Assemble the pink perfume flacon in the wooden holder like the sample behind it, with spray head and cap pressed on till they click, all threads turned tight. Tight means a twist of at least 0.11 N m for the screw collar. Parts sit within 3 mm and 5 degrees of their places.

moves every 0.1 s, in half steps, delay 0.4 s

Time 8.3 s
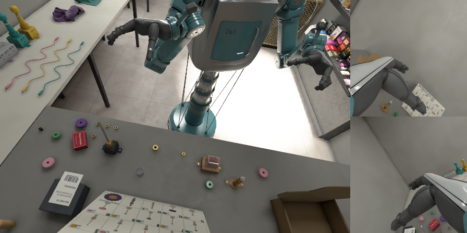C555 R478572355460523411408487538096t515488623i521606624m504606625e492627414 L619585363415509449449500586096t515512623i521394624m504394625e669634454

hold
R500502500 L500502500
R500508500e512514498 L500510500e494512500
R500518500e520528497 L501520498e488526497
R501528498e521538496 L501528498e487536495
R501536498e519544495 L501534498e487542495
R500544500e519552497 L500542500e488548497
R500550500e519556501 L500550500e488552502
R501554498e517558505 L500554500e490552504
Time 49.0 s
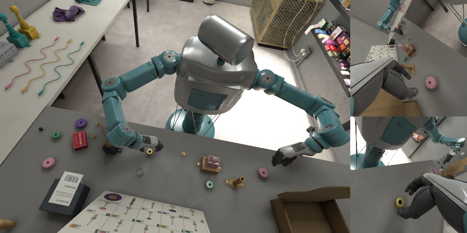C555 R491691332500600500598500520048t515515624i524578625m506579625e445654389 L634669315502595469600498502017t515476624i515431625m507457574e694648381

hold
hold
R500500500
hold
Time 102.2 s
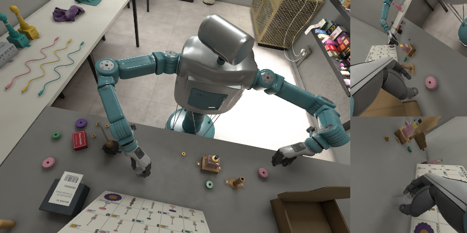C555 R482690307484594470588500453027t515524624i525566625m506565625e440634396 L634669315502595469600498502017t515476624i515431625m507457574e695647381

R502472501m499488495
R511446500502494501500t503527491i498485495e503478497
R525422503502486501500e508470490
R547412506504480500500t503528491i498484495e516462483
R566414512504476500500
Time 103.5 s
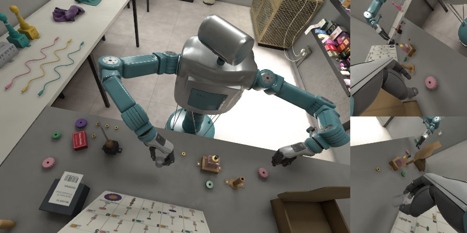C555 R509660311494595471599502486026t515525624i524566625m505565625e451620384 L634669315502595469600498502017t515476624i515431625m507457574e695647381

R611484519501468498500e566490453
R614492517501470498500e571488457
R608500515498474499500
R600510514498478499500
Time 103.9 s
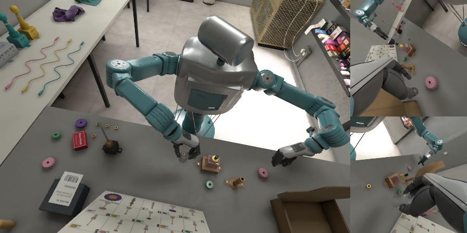C555 R533654315502596471599501511026t515525624i524566625m505565625e463617373 L634669315502595469600498502017t515476624i515431625m507457574e695647381

R574528510498484499500
R541546506
R514550503499498497500
R502542501e494514498
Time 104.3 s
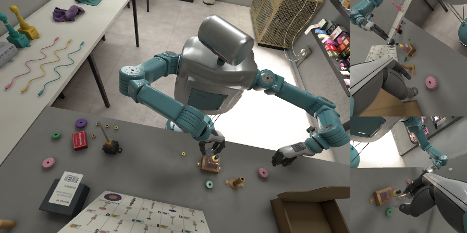C555 R559653319509596472594501534026t515525624i524566625m505565625e478616364 L634669315502595469600498502017t515476624i515431625m507457574e695647381

R498526499e496508499
Re498502499
hold
hold
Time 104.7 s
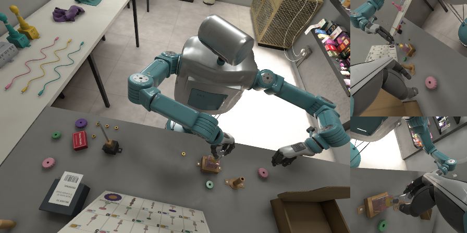C555 R564661320511595472593500537026t515525624i524566625m505565625e480620362 L634669315502595469600498502017t515476624i515431625m507457574e695647381

hold
hold
hold
hold
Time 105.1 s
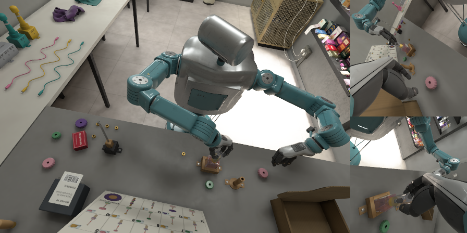C555 R564663320511595472593500537026t515525624i524566625m505565625e480621362 L634669315502595469600498502017t515476624i515431625m507457574e695647381

R501500496506500502500
R504500491514500503500
R504500489518500503500
R503500493512500503500
R501502498506500502500
R499504502
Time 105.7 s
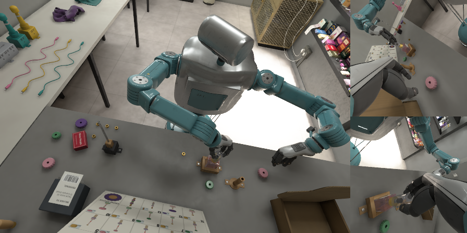C555 R564663319510596475593500537026t515525624i524566625m505565625e482621361 L634669315502595469600498502017t515476624i515431625m507457574e695647381

R498504506500500500500
R498504506496500499500
R498504506493500497500
R498506506489500496500
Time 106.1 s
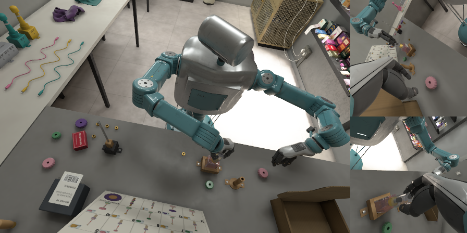C555 R565664319509598482593498537026t515525624i524566625m505565625e485622360 L634669315502595469600498502017t515476624i515431625m507457574e695647381

R498508506489500496500
R499508502493500497500
R500510500
R500510500
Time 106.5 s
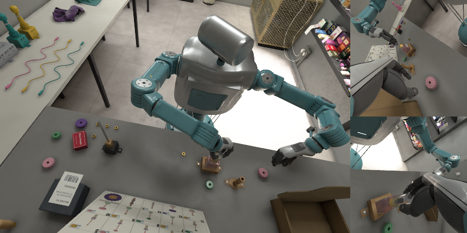C555 R564664319510597479593498537026t515525624i524566625m505565625e482622361 L634669315502595469600498502017t515476624i515431625m507457574e695647381

R500510500
R500508500
R500506500
hold
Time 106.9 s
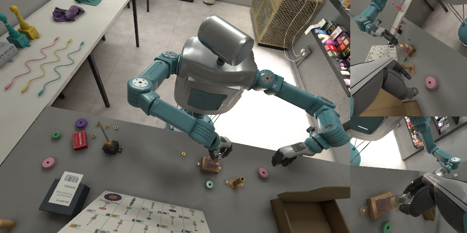C555 R564667320512596475593498537026t515524624i524566625m505565625e480624361 L634669315502595469600498502017t515476624i515431625m507457574e695647381

R500502500
hold
hold
R500502500
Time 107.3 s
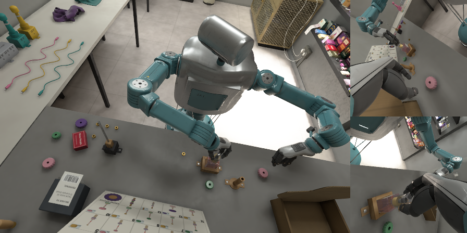C555 R564668320512596475593498537026t515524624i524566625m505565625e480624361 L634669315502595469600498502017t515476624i515431625m507457574e695647381

R498506499i497483494m501488495
R498510499
R498516499
R498522499e497504501
R496528499
R496532499
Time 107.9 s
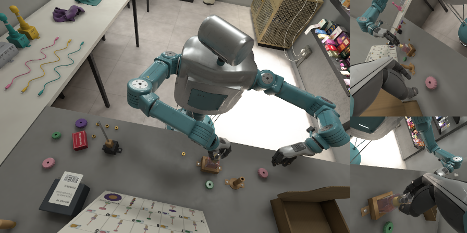C555 R564668320512596474593498537026t515524624i524566625m506565625e479625361 L634669315502595469600498502017t515476624i515431625m507457574e695647381

R494536498i498486496m499488495
R494534498
R494534498
hold
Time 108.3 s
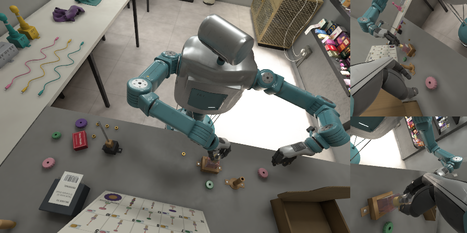C555 R564669320513596473593498537026t513524624i524565625m507565624e479625361 L634669315502595469600498502017t515476624i515431625m507457574e695647381

hold
hold
R498518499t503515496i499493498m500494498
R500504500t501500500i500499500m500499500
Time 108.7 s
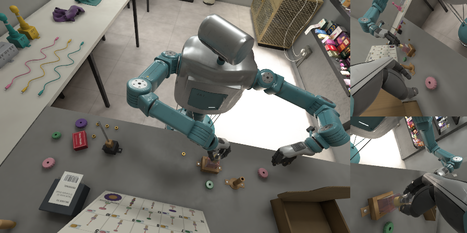C555 R564670320513595473593497537026t512524624i524565625m506565624e479625361 L634669315502595469600498502017t515476624i515431625m507457574e695647381

R501502498501502503500t500499500i500501500m500501500
R500500500t500499500i500502500m500501500
R500486500t500499500i500502500m500502500
R499466502t500498500i500503500m500503500
R492442514499500497500t501492500i499510500m500510500e490464513
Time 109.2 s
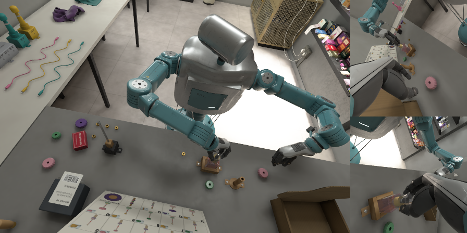C555 R564669320512596474593498536029t513522624i525566625m506566624e479625361 L634669315502595469600498502017t515476624i515431625m507457574e695647381

R484430530497500497500t502488500i499515500m500515501
R473442552i499513500m501513501
R464462568499498497500
R464478569t501498500
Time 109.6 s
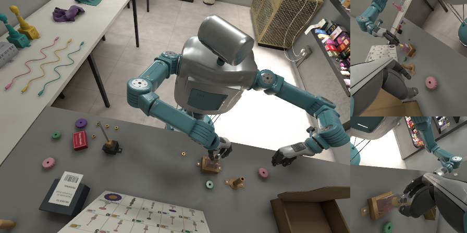C555 R564663321512596474593498536037t513519624i525571625m506571624e479621362 L634669315502595469600498502017t515476624i515431625m507457574e695647381

R469484561m500501500
R477488547m500501500e465490529
R482488534500500500500e476488523
R491492518e488492514
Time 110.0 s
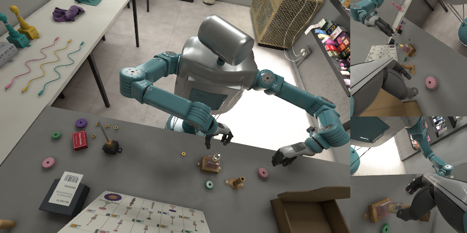C555 R558654332514595472593497537059t514509624i524583625m506583625e468616370 L634669315502595469600498502017t515476624i515431625m507457574e695647381

hold
R500502500
R500502500
hold
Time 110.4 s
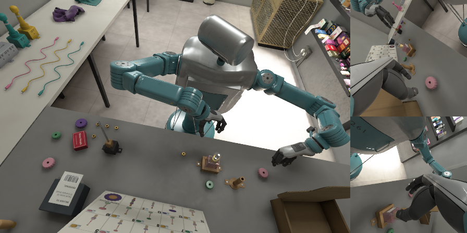C555 R553651341514595472593497537060t515509624i524584625m507584625e462614375 L634669315502595469600498502017t515476624i515431625m507457574e695647381

hold
hold
hold
hold
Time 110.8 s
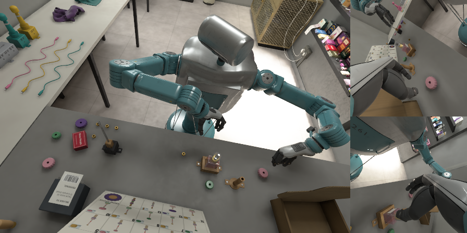C555 R553651341514595472593497537060t515509624i524584625m507584625e462614375 L634669315502595469600498502017t515476624i515431625m507457574e695647381

hold
hold
hold
hold
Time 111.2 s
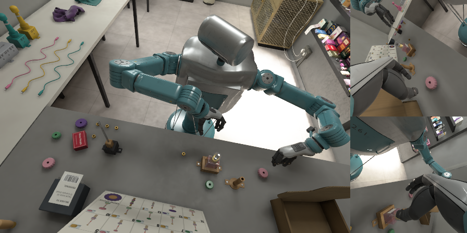C555 R553651341514595472593497537060t515509624i524584625m507584625e462614375 L634669315502595469600498502017t515476624i515431625m507457574e695647381

hold
hold
hold
hold
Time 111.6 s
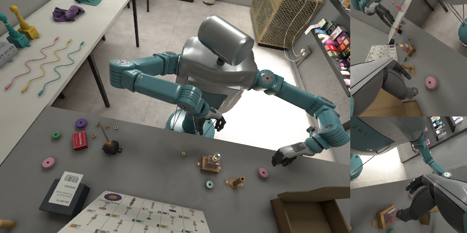C555 R553651341514595472593497537060t515509624i524584625m507584625e462614375 L634669315502595469600498502017t515476624i515431625m507457574e695647381

done
